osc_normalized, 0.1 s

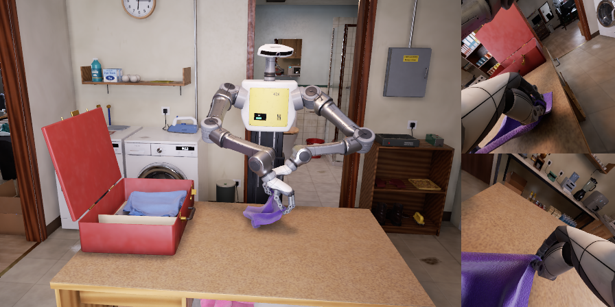R 702 71 89, 0 0 -100, 25 97 0, 0, tips 18 47 131, 19 65 134, 5 60 134, -11 59 131. L 499 24 90, 3 -14 -99, -21 97 -14, 0, tips 19 -49 131, 28 -60 135, 6 -63 135, -12 -57 132. Base. Camera 2147 -31 729, -96 -8 -27, -9 100 1

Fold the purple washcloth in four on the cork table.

[0.002, 0.041, -0.039, 0.000, 0.000, 0.000, 1.00, 0.000, 0.000, 0.000, 0.000, 0.000, 0.000, 0.000, 0.000, 0.000, 0.000, 0.000, 0.000, 0.002, 0.037, -0.036, -0.012, -0.006, 0.012, 1.00, 0.000, 0.000, 0.000, 0.000, 0.000, 0.000, 0.000, 0.000, 0.000, 0.000, 0.000, 0.000, 0.000, 0.000, 0.000]
